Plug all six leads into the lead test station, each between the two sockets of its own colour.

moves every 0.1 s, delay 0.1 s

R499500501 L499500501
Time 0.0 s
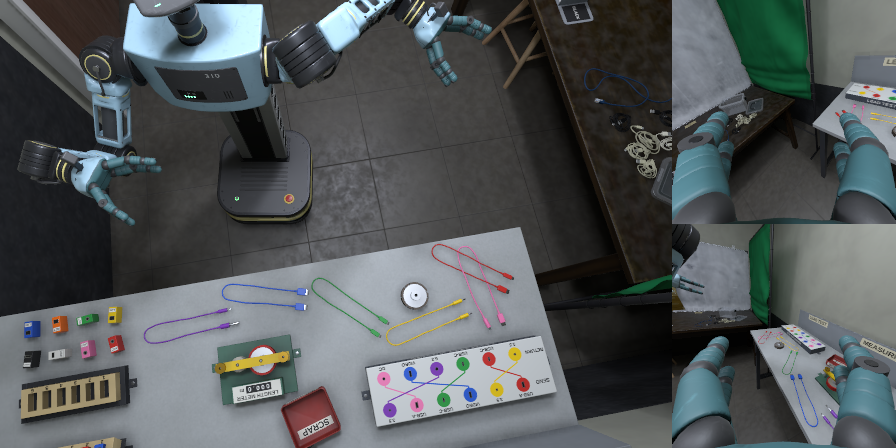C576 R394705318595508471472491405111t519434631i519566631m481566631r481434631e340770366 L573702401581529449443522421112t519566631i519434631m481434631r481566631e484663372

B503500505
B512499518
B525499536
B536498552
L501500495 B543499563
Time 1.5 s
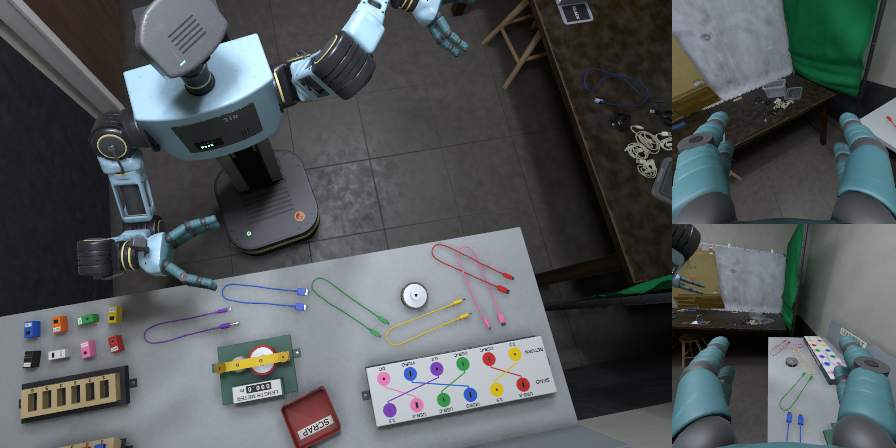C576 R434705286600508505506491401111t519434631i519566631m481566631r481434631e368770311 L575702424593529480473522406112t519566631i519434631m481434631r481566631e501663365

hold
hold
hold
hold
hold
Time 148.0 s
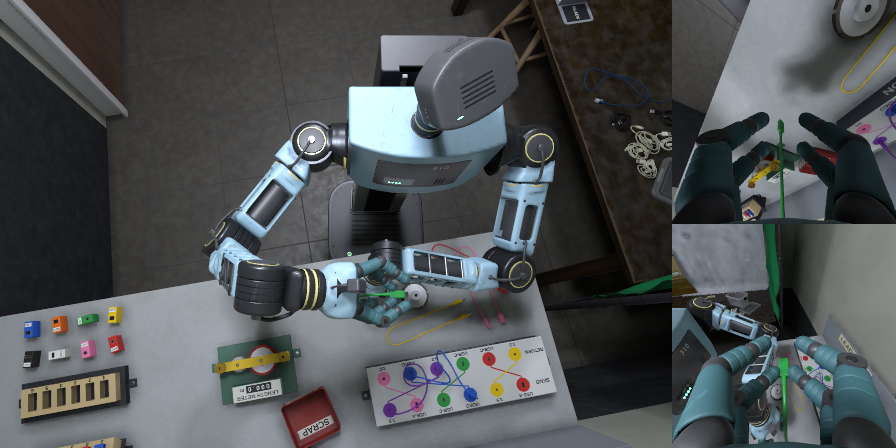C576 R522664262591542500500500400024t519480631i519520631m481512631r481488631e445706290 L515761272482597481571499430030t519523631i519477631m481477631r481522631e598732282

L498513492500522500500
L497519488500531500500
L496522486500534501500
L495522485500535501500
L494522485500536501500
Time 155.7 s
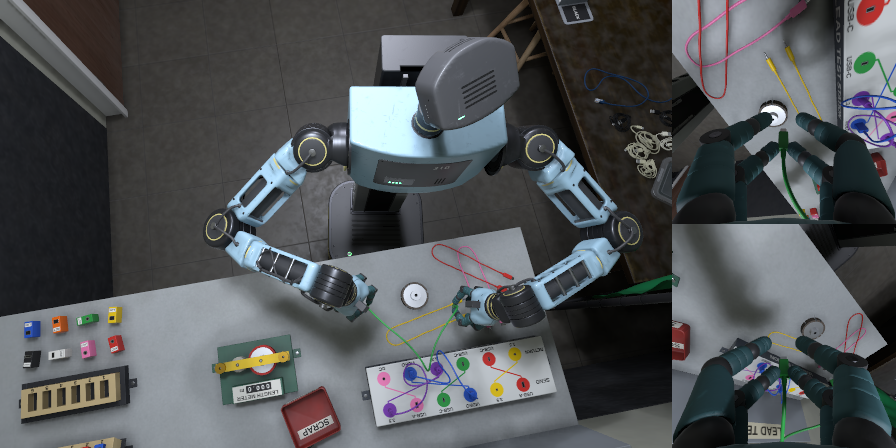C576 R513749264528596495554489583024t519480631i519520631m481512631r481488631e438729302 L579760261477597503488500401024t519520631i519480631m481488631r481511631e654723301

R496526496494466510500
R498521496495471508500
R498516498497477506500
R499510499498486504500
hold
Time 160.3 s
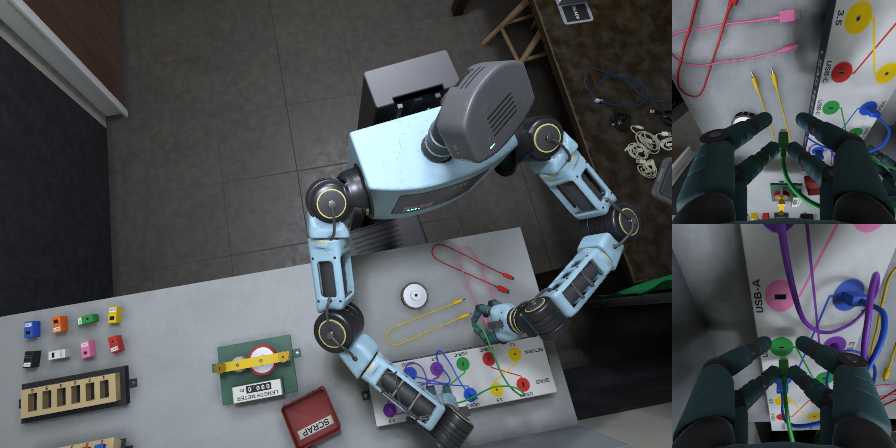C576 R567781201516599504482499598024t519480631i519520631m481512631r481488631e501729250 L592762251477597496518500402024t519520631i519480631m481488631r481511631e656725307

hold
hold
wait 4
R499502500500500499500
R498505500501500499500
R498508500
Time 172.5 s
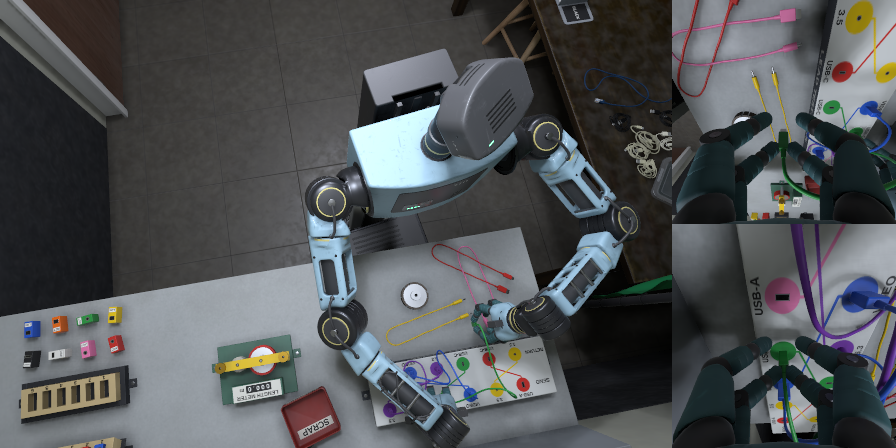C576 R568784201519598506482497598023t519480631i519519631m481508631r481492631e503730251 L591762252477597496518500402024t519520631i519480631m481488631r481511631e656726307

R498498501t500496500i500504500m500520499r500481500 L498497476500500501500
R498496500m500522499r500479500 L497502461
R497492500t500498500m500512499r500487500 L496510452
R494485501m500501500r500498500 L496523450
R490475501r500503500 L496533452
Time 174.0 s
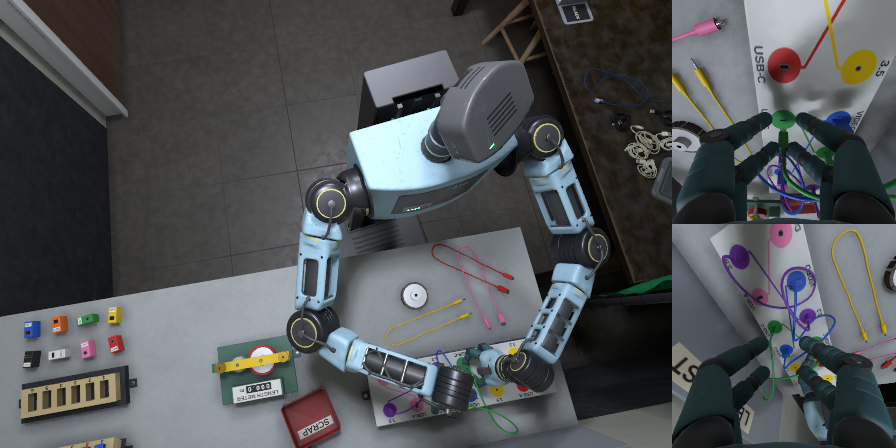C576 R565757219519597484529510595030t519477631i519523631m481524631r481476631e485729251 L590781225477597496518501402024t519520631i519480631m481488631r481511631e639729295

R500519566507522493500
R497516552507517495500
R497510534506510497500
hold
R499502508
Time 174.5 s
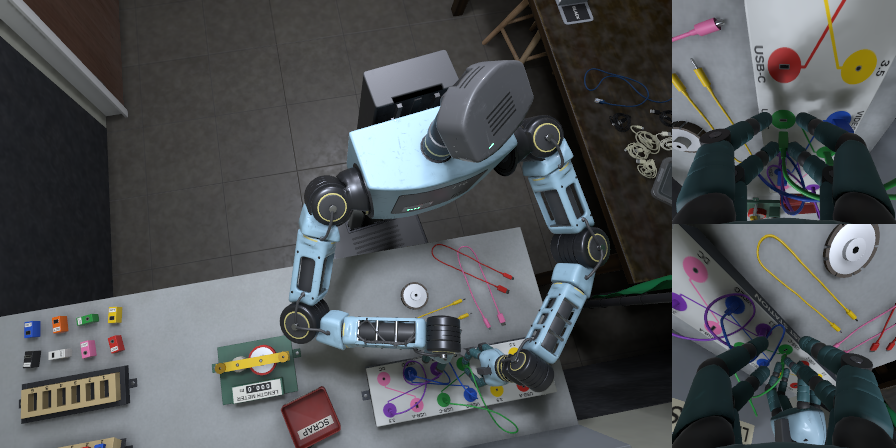C576 R564763238522596486550501587030t519477631i519523631m481524631r481476631e481737255 L590781225477597496518501402024t519520631i519480631m481488631r481511631e639729295

hold
hold
hold
L501502502499500500500
L502505503
L502508503498500500500
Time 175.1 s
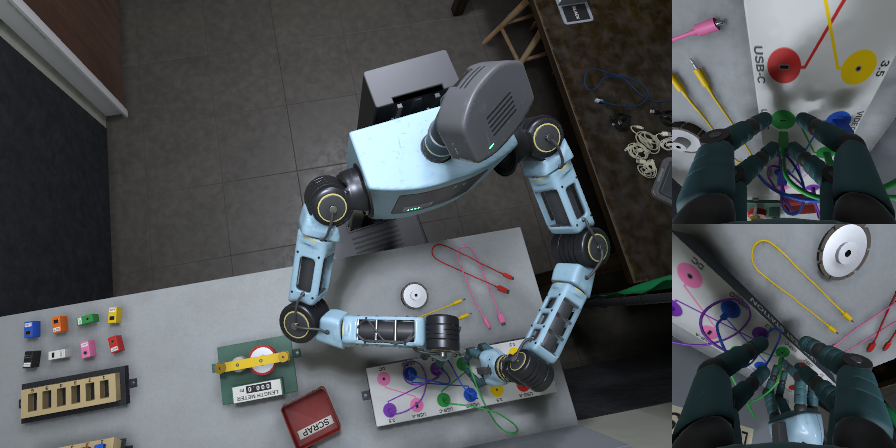C576 R564763239522597487550500586030t519477631i519523631m481524631r481476631e481737255 L590782225477597496518500402024t519520631i519480631m481488631r481511631e639729295

L502508503
L502506502
L501503502499500500500
hold
hold
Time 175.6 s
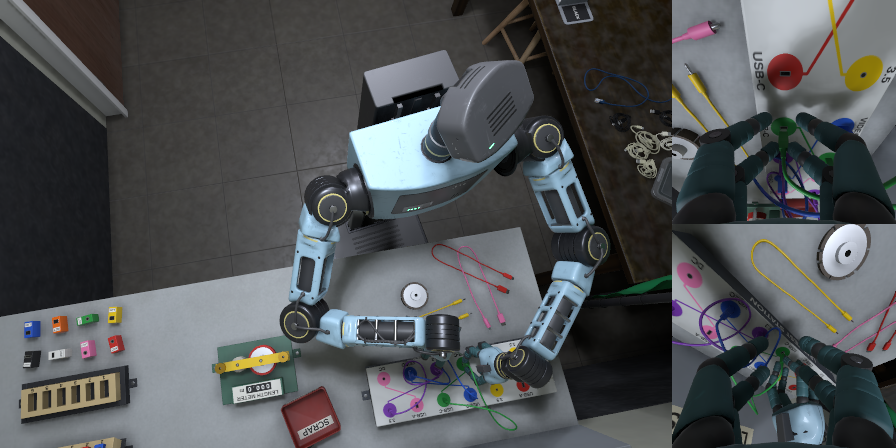C576 R564763239522597487550500586030t519477631i519523631m481524631r481476631e481737255 L591784226477597494518499402024t519520631i519480631m481488631r481511631e640730296

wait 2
L500499500
L500500500
L500501500
L500502500
L500503501
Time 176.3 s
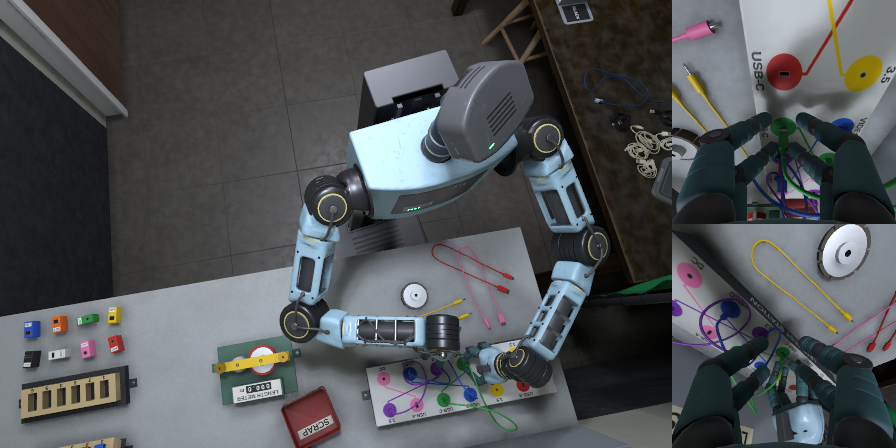C576 R564763239522597487550500586030t519477631i519523631m481524631r481476631e481737255 L591785225477597494518498402024t519520631i519480631m481488631r481511631e640730296

L500504501
L500504501
L500505501
L500505501
L500506501501500500500
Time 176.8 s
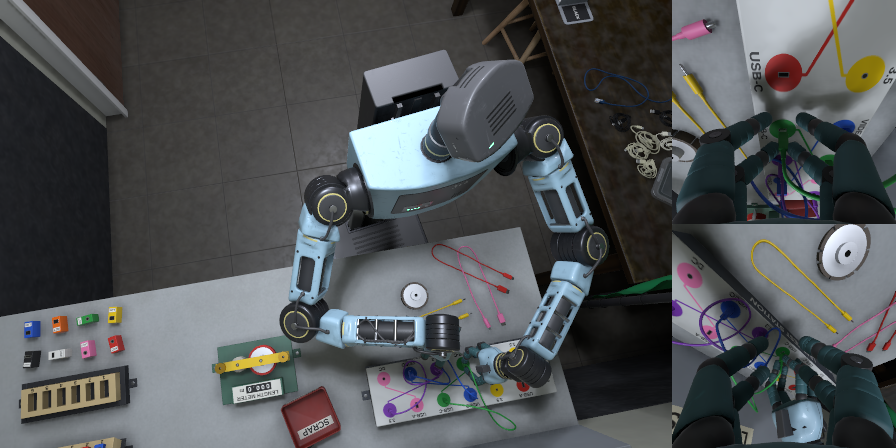C576 R564763239522597487550500586030t519477631i519523631m481524631r481476631e481737255 L590786225477597494518498402024t519520631i519480631m481488630r481511630e640731296

L500507501
L500507501
hold
hold
hold
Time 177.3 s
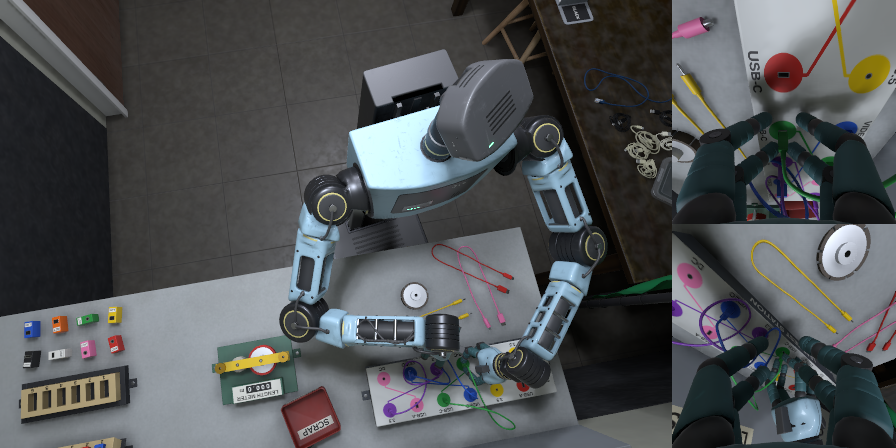C576 R564763239522597487550500586030t519477631i519523631m481524631r481476631e481737255 L590787225476597495518499402024t519520631i519480631m481488630r481511630e639731296

L501504502
hold
hold
L501501501t500497500i500504500m500498501r500502501
L501499501t500496499i500505498m500503499r500497499
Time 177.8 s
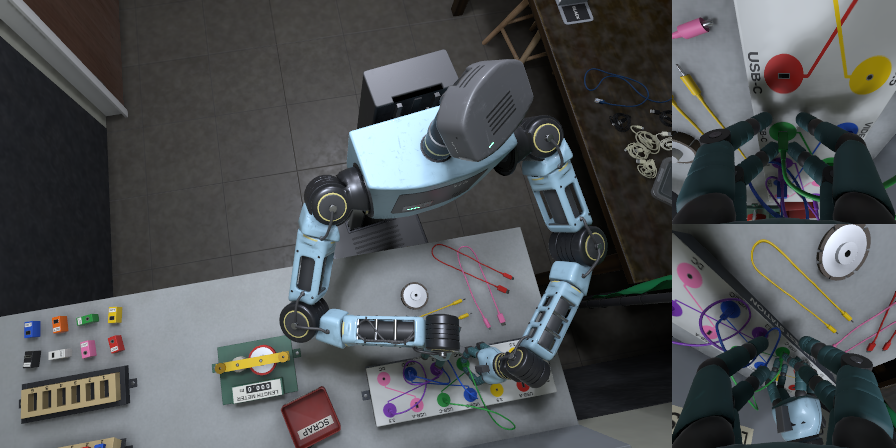C576 R564763239522597487550500586030t519477631i519523631m481524631r481476631e481737255 L590787225476597495518499402024t519520631i519480631m481488630r481511630e639731296

Lt500492497i500512496m500510496r500490496
Lt500499500i500501500m500497500r500505500
L500499502m500496501r500506501
L500498502m500496501r500507501
L500496502r500503501
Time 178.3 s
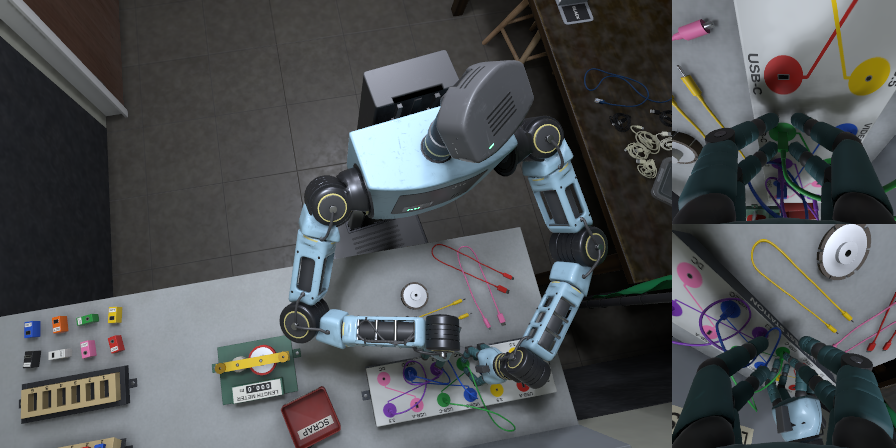C576 R564763239522597487550500586030t519477631i519523631m481524631r481476631e481737255 L591787225477597495518499402015t519516631i519485630m481484631r481515631e639731296

L500493502m500499500
L500491502r500499500
L500491502m500501500
L500493501
hold
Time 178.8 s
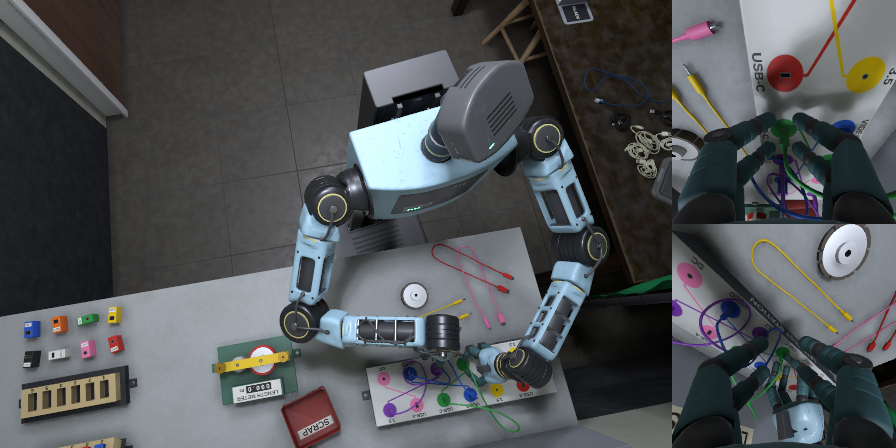C576 R564763239522597487550500586030t519477631i519523631m481524631r481476631e481737255 L591784226477597495518499402016t519516631i519484631m481483631r481517631e640730296

hold
hold
hold
hold
hold
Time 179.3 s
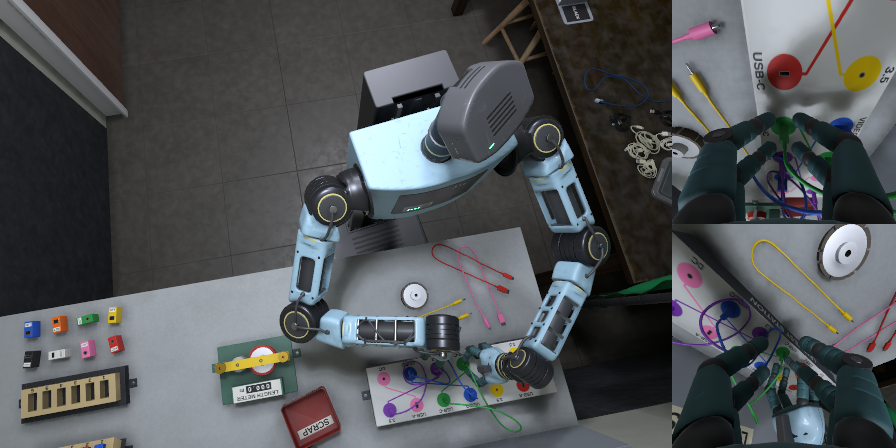C576 R564763239522597487550500586030t519477631i519523631m481524631r481476631e481737255 L591784225477597495518499402016t519516631i519484631m481484631r481517631e640730296

L499500501
L498500501
hold
L499499501
hold
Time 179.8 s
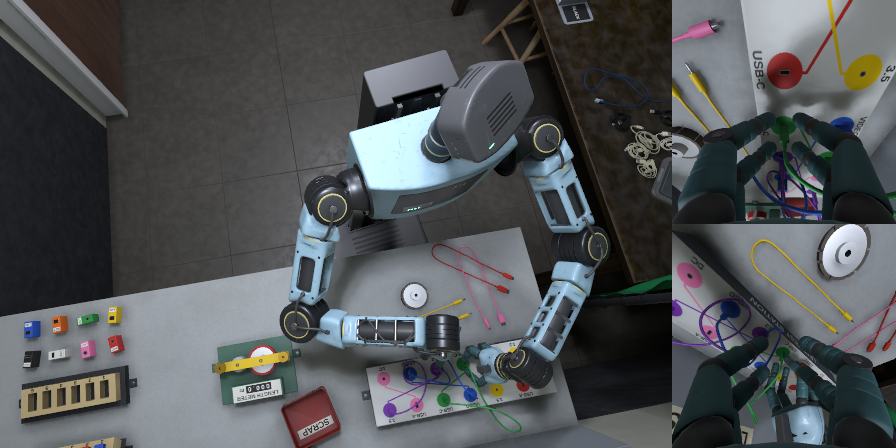C576 R564763239522597487550500586030t519477631i519523631m481524631r481476631e481737255 L590784225477597495518499402016t519516631i519484631m481484631r481517631e640730296

hold
hold
hold
hold
hold
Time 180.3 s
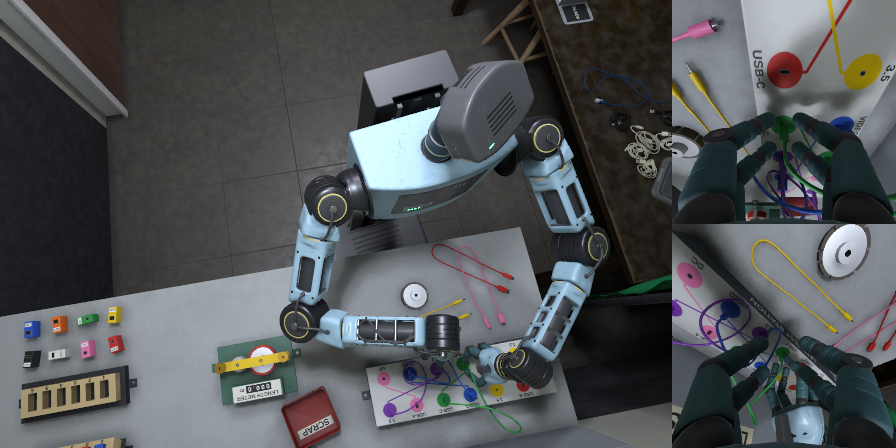C576 R564763239522597487550500586030t519477631i519523631m481524631r481476631e481737255 L590784225477597495518499402016t519516631i519484631m481484631r481517631e640730296

hold
Lt500503500i500496500m500507500r500494500
Lm500510499r500490499
hold
hold
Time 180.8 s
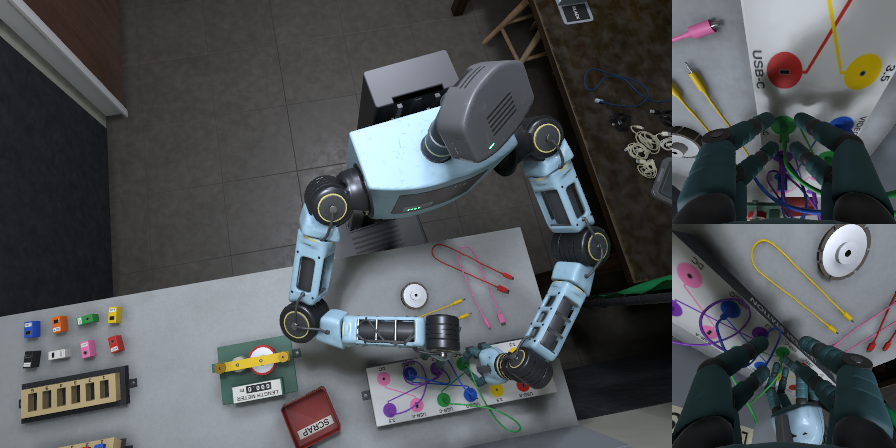C576 R564763239522597487550500586030t519477631i519523631m481524631r481476631e481737255 L590784225477597495518499402022t519519631i519481631m481490631r481511631e640730296

Lm500504498r500494498
Lm500507497r500491497
Lm500509496r500488495
Lm500511495r500486494
Lm500513494r500485493
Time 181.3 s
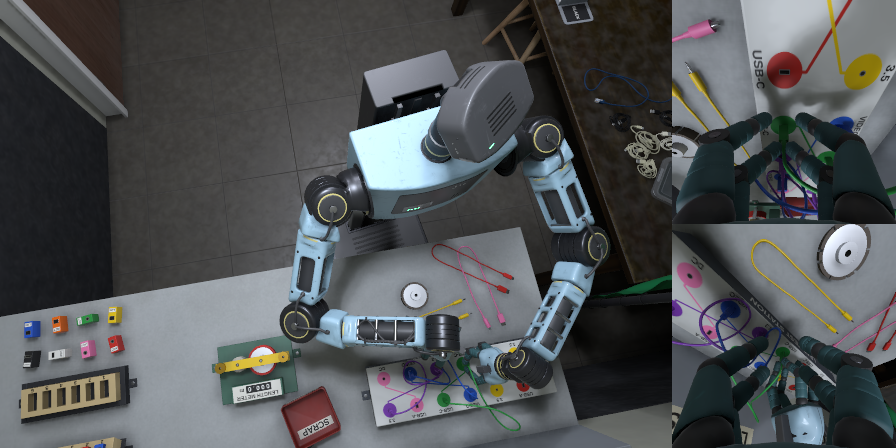C576 R564763239522597487550500586030t519477631i519523631m481524631r481476631e481737255 L590784225477597495518499402023t519519631i519480631m481491631r481508631e640730296

Lm500515493r500483492
hold
hold
L500500502
L501501502
L501503502
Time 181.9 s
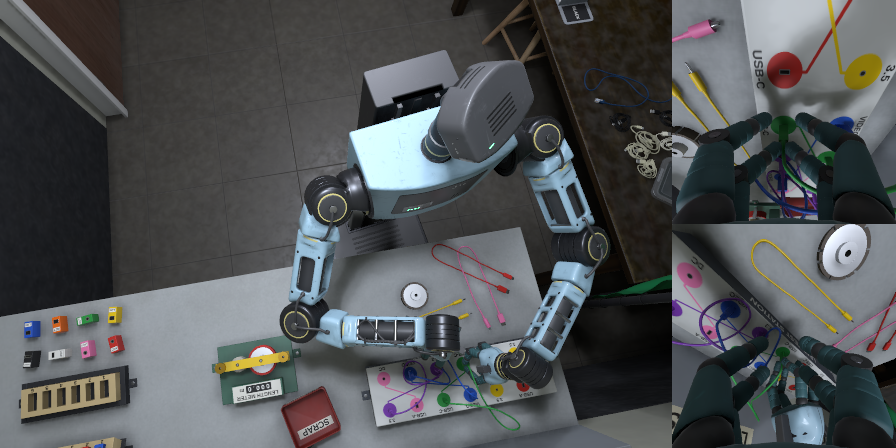C576 R564763239522597487550500586030t519477631i519523631m481524631r481476631e481737255 L590784225477597495518499402023t519519631i519480631m481491631r481508631e640730296

L500504502
L500506501
L500507501
L500509501
L500509501m500503499r500498499
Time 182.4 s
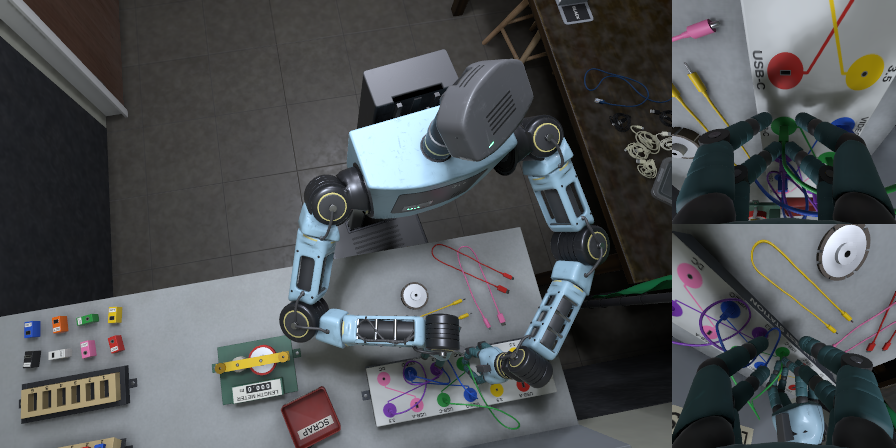C576 R564763239522597487550500586030t519477631i519523631m481524631r481476631e481737255 L590784226476597494518499402023t519519631i519480631m481491631r481508631e640730296

L500509501m500506498r500497498
Lm500508498r500496498
Lm500510497r500493498
Lm500511497r500491498
Lm500513497r500489498
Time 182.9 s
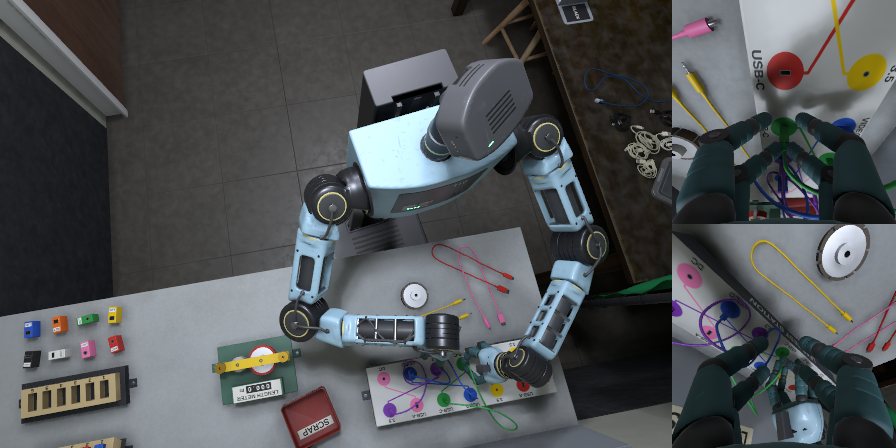C576 R564763239522597487550500586030t519477631i519523631m481524631r481476631e481737255 L590785226476597494518499402023t519519631i519480631m481492630r481509630e640730296

hold
hold
hold
hold
hold
L500509501
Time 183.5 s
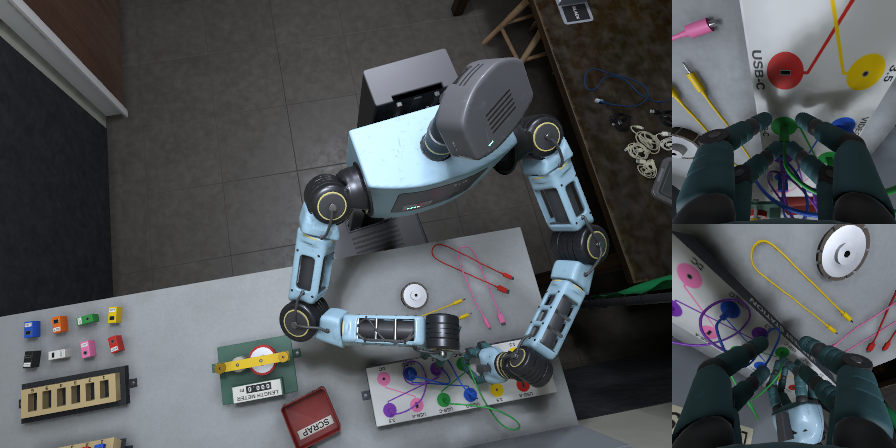C576 R564763239522597487550500586030t519477631i519523631m481524631r481476631e481737255 L590784226476597494518499402023t519519631i519480631m481492632r481509632e640730296

L500510501
hold
L500511501
hold
Lm500502498r500497498
Lm500502496r500495496
Lm500501497r500493495
Lm500504496r500491495
Lm500507497r500490496
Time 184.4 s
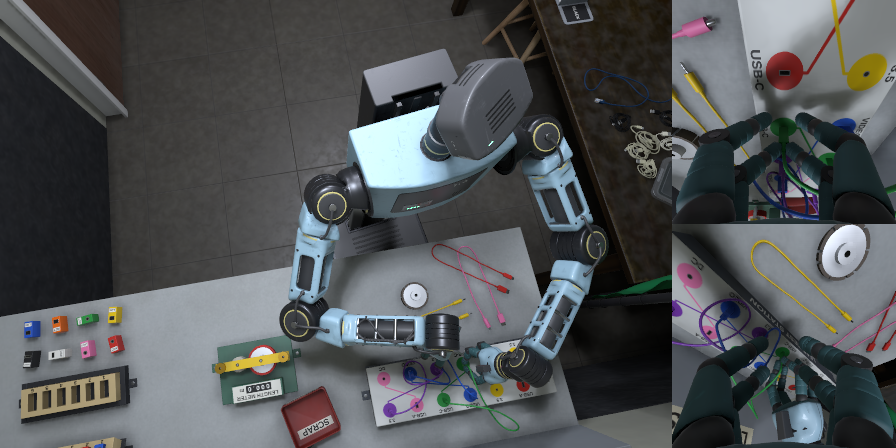C576 R564763239522597487550500586030t519477631i519523631m481524631r481476631e481737255 L590785225476597494518499402023t519519631i519480631m481491629r481508629e640731296

Lm500510499r500489498
hold
hold
hold
hold
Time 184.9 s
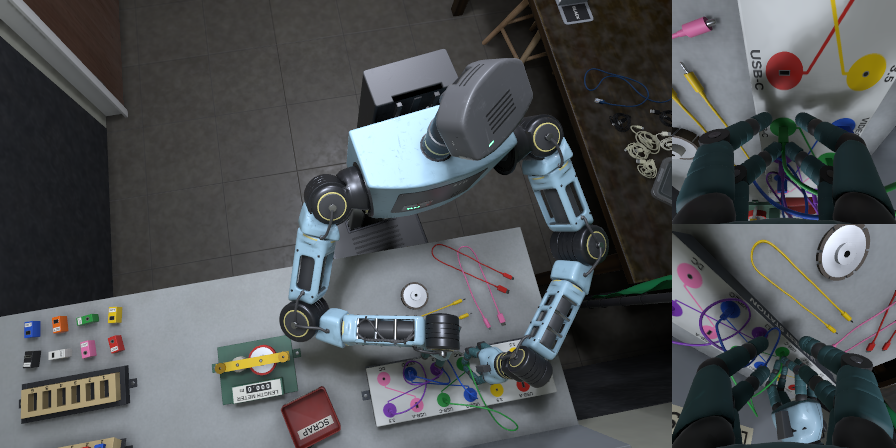C576 R564763239522597487550500586030t519477631i519523631m481524631r481476631e481737255 L590785225476597494518498402023t519519631i519480631m481491630r481508630e640731296

hold
hold
hold
L501503502i500501500m500496500r500505500
L501497502t500504500i500497500m500482500r500519500
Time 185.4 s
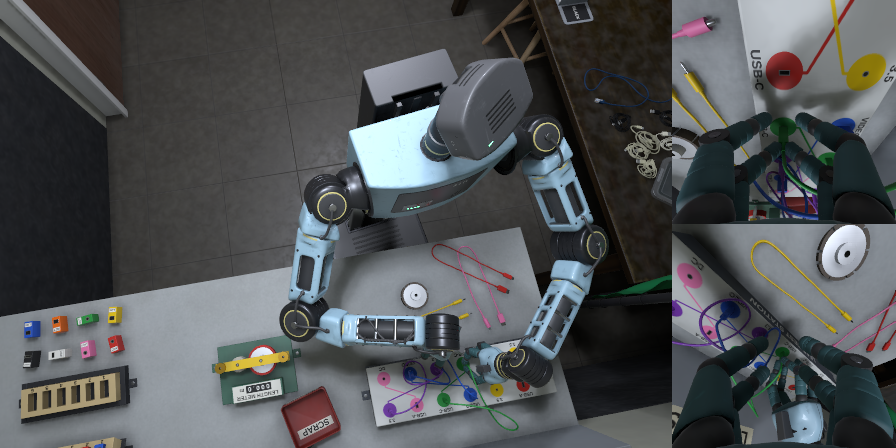C576 R564763239522597487550500586030t519477631i519523631m481524631r481476631e481737255 L590785225476597494518499402023t519519631i519480631m481491630r481508630e640731296

L500493502m500479500r500522500
L500489501m500481500r500521500
L499485502m500495500r500506500
L499484502m500502500r500498500
L500483502r500494500
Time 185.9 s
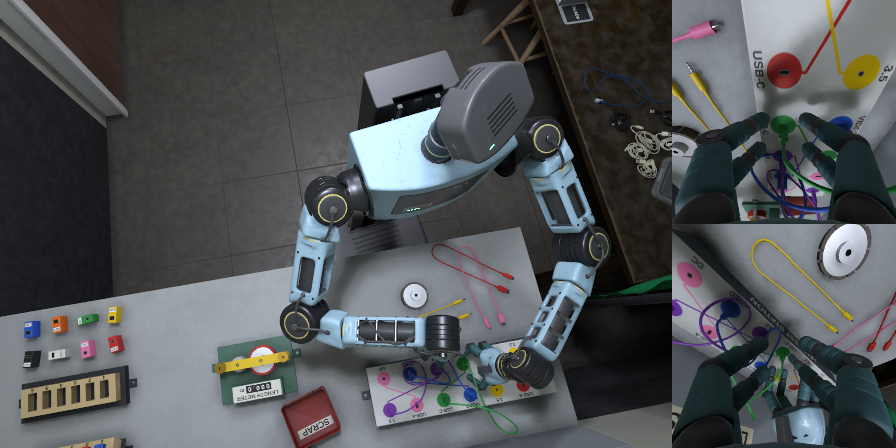C576 R564763239522597487550500586030t519477631i519523631m481524631r481476631e481737255 L590782226477597495518499402030t519523631i519477631m481472631r481529631e640729296

L500484501m500503500
L500488501
hold
hold
hold
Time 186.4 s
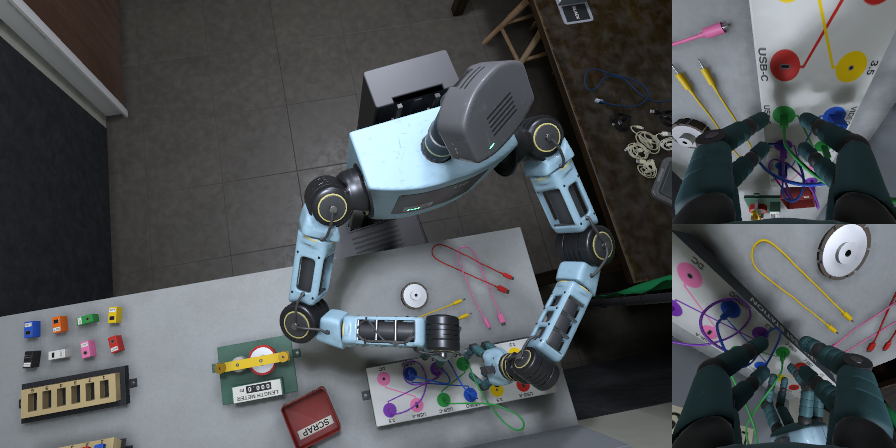C576 R564763239522597487550500586030t519477631i519523631m481524631r481476631e481737255 L590777226477597495518499402030t519523631i519477631m481476631r481523630e641727295

hold
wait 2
R493495495499500498500 L503486502
R486489487498499495500 L507472503
R477482478497498492500 L516455504
R471477471496497490500 L524445507
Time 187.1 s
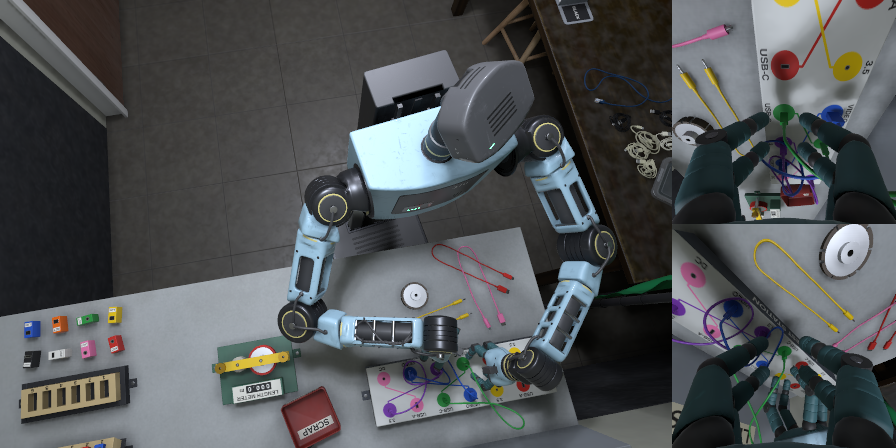C576 R562761236525596486550500587030t519477631i519523631m481524631r481476631e477736256 L592772226477597495518499402030t519523631i519477631m481476631r481523630e643725296

R468476469495497490500 L532440514499500501500
R469476469494497490500 L537445524498499501500
R473479473493498491500 L538467541496497503500
R479483479493498492500 L536491555496495504500
R487489487 L531513564498494507500
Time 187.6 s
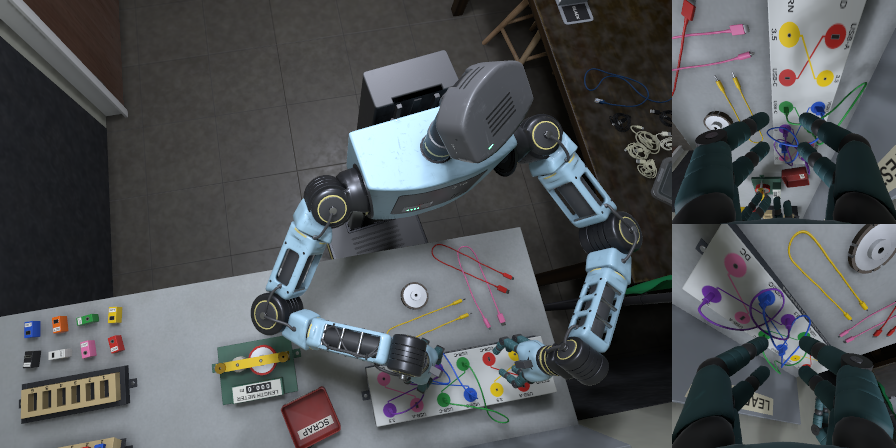C576 R551752224538590481546499589030t519477631i519523631m481524631r481476631e463732260 L604753234475597491520496402030t519523631i519477631m481476631r481523630e657720306

R493493494 L526524563500494508500
L520526555502494509500
L515522544503494509500
L509514529
L505508516502498504500
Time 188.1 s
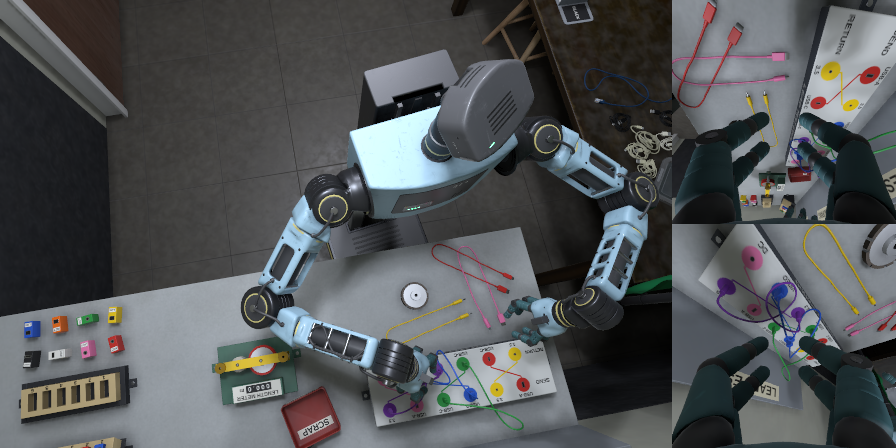C576 R548750222542588478546500589030t519477631i519523631m481524631r481476631e460731261 L613761255466593487529498404030t519523631i519477631m481476631r481523630e669723329

hold
hold
hold
hold
hold
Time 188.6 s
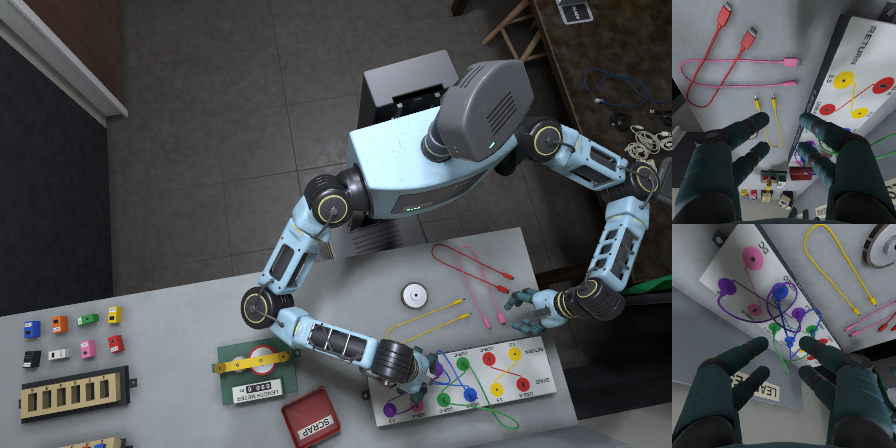C576 R548750222541588478546500589030t519477631i519523631m481524631r481476631e460731261 L614762257464593488530500405030t519523631i519477631m481476631r481523630e670723330

L499499501
B496502505
B485507518
B470513536
R502497507 B458517550
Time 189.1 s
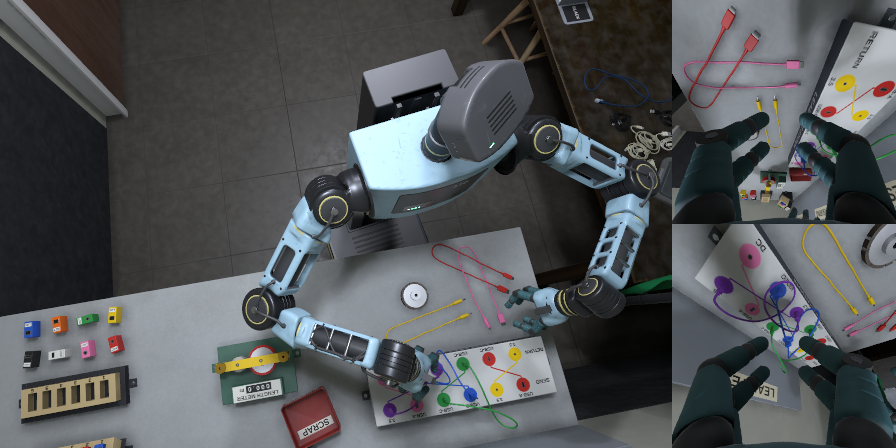C576 R552751224542588480543500590030t519477631i519523631m481524631r481476631e465731263 L617763262465593488533500406030t519523631i519477631m481476631r481523630e671723343

B453519556
B456519553
B465516543
B480509525
hold
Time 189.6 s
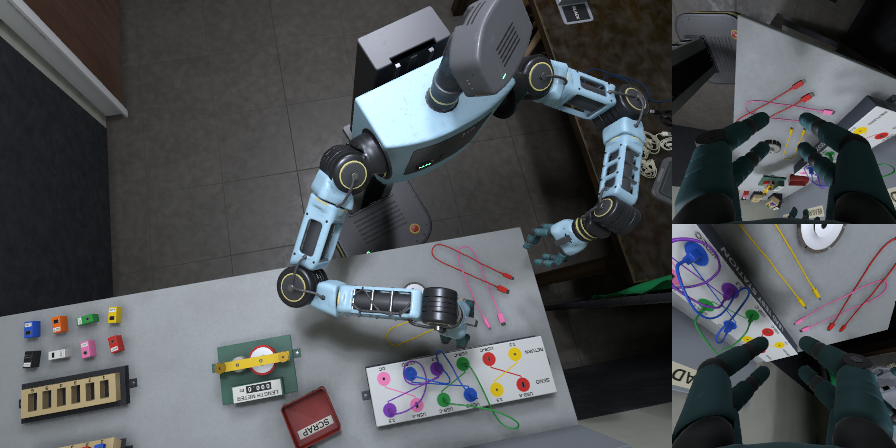C576 R576749254545588487526501597030t519477631i519523631m481524631r481476631e482731272 L633762303467592481549499413030t519523631i519477631m481476631r481523630e671724385

hold
hold
hold
hold
hold
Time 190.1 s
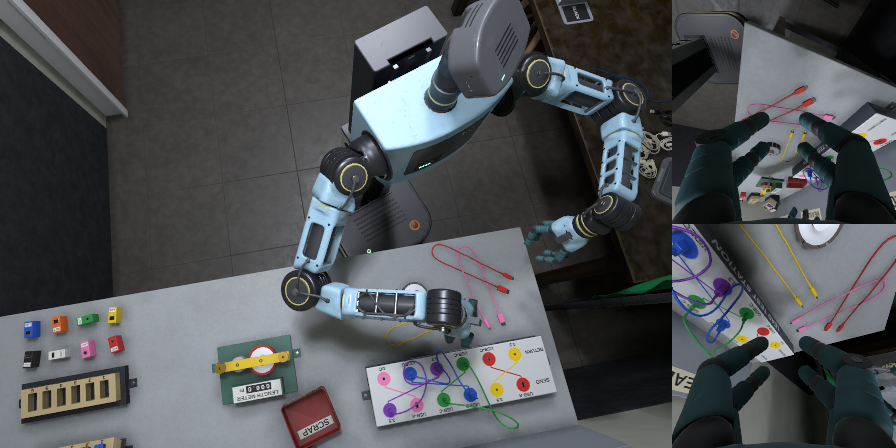C576 R576750252545588488526500597030t519477631i519523631m481524631r481476631e482731272 L633762301467593481550500413030t519523631i519477631m481476631r481523630e671723385

hold
hold
R502494501503506499500t500503500i500497500m500496500r500504500 L512500499501501500500
R504487505506513499500t500507498i500489497m500490498r500510498 L525499500
R508484510510522498500t500502500i500498500m500497500r500503500 L544499500501501500500
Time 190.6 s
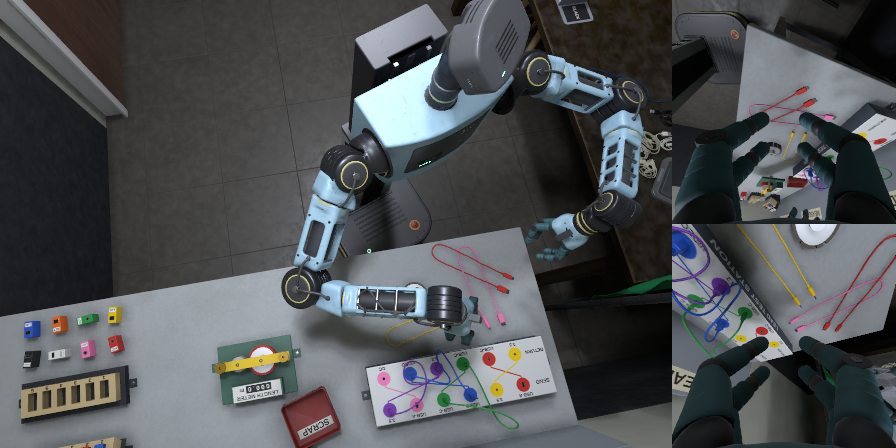C576 R576749253545588488528499596028t519478631i519522631m481523631r481477631e483731272 L634762301467593482549500413030t519523631i519477631m481476631r481523630e672723385

R511485512513528498500t500509497i500487496m500488496r500512496 L556499499501501500500
R513490513516533497500t500498501i500503501m500502501r500498501 L562500499
R514494514517535497500 L562500498500500499500
R514498515517537496500 L553500499499499499500
R514501515516537496500 L543499500498498499500
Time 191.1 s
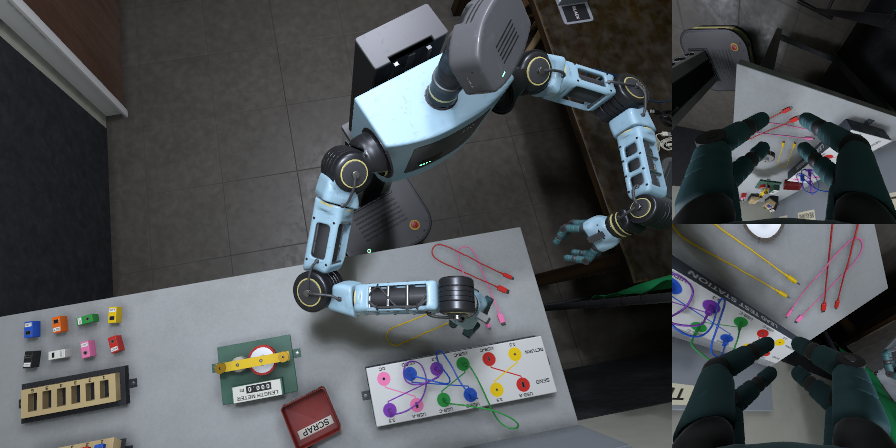C576 R581745257543589487563481575021t519480631i519518630m481518630r481482630e492733270 L656762301467593483548502413030t519523631i519477631m481476631r481523630e672721386

R514503516516537496500 L527499501
R514505516516537495500
R514506515516538495500
R514507515515538495500
R514508515515538495500
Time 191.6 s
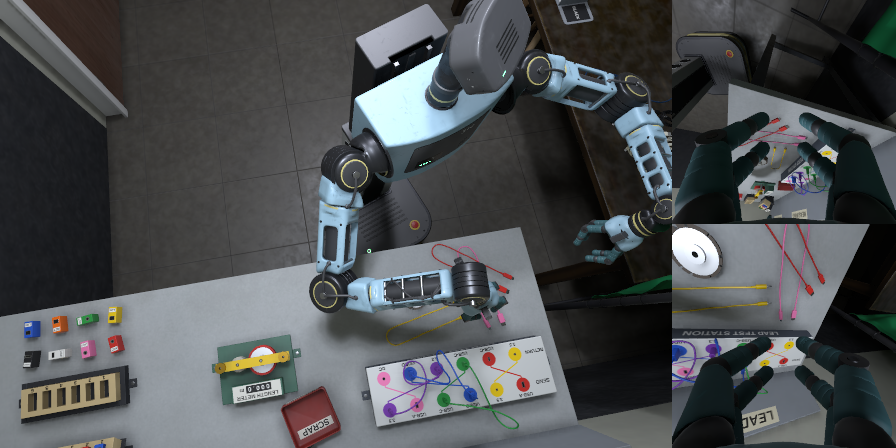C576 R587747263541590485589465529024t519479631i519520631m481520631r481480631e500737271 L665762301467593481550500413030t519523631i519477631m481476631r481523630e672721386

R514510516515537494500
R514511517515537493500
R514511517515537493500e515509506
R514511517515538493500e515508506
R514512517515538493500e515510508
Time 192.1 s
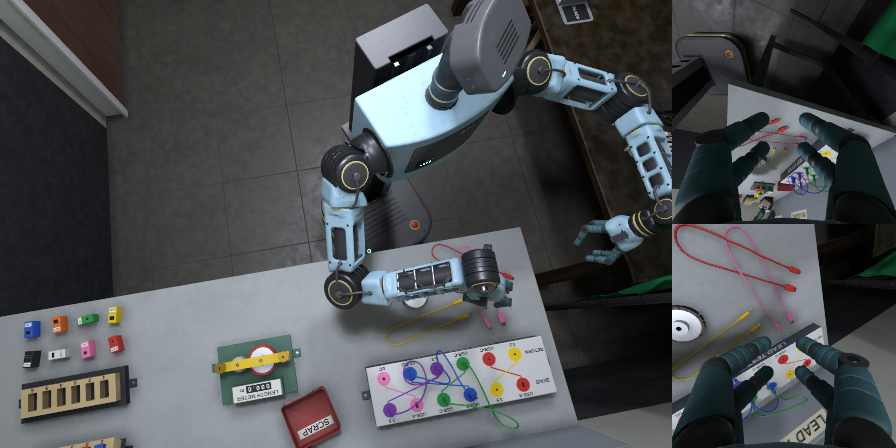C576 R593751269539590483587457475024t519479631i519520631m481520631r481480631e507742274 L665762301467593481550500413030t519523631i519477631m481476631r481523630e672721386

R514513518515537492500
R514514518515537492500
R514514518515537491500
R514515518515537491500
R514516518515537491500
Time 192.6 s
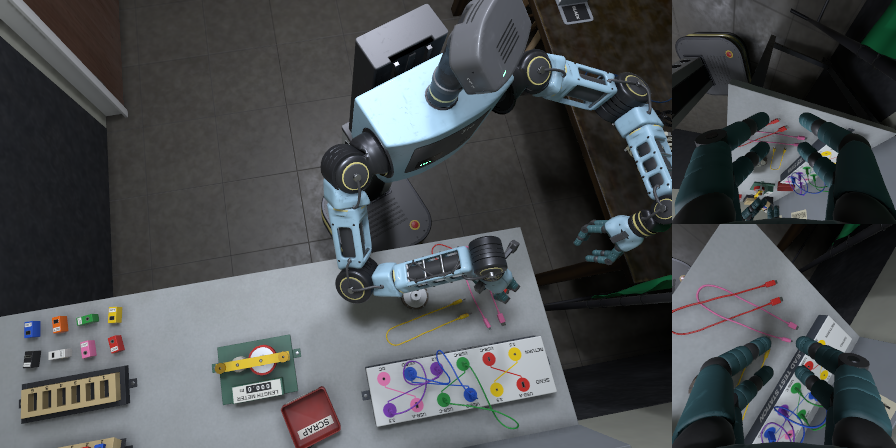C576 R599756276540590481557460428024t519479631i519520631m481520631r481480631e514749280 L665762301467593481550500413030t519523631i519477631m481476631r481523630e672721386

R514517519515537491500
R514519520515537490500
R514521520515537490500
R514523521515536489500
R514525521515536489500
